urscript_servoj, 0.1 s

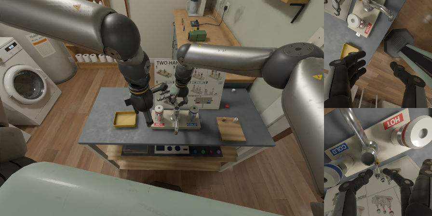R joints 97 2 -112 70 -67 15 79, 588 23 116, 1 7 -100, 17 98 7, 22, tips 0 -21 145, 23 100 131, 0 19 147, -23 102 129. L joints 126 34 -110 134 -70 21 -135, 383 132 261, 1 -1 -100, -81 -59 0, 58, tips 0 38 145, 23 -37 147, 0 -37 147, -23 -36 146. Torso joints 759. Base. Head 11 53. Camera 128 15 677, 59 11 -80, 19 -98 0
servoj([1.6941, 0.0406, -1.9617, 1.2261, -1.1763, 0.2539, 1.3845]) # right
rq_move(210) # right
set_thumb([0.000, -0.021, 0.145]) # right
set_index([0.023, 0.100, 0.131]) # right
set_middle([0.000, 0.019, 0.147]) # right
set_ring([-0.023, 0.102, 0.129]) # right
servoj([2.1925, 0.6015, -1.9147, 2.3414, -1.2270, 0.3649, -2.3643]) # left
rq_move(139) # left
set_thumb([0.000, 0.038, 0.145]) # left
set_index([0.023, -0.037, 0.147]) # left
set_middle([0.000, -0.037, 0.147]) # left
set_ring([-0.023, -0.036, 0.146]) # left
set_torso([0.759])
set_base([0.000, 0.000, 0.0000])
set_head([0.1926, 0.9260])

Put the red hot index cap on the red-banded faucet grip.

servoj([1.7100, 0.0473, -1.9503, 1.2393, -1.1909, 0.2603, 1.3884]) # right
rq_move(209) # right
set_index([0.023, 0.102, 0.129]) # right
set_ring([-0.023, 0.103, 0.130]) # right
set_thumb([0.000, 0.039, 0.145]) # left
set_ring([-0.023, -0.037, 0.146]) # left
set_base([0.000, 0.000, 0.0001])
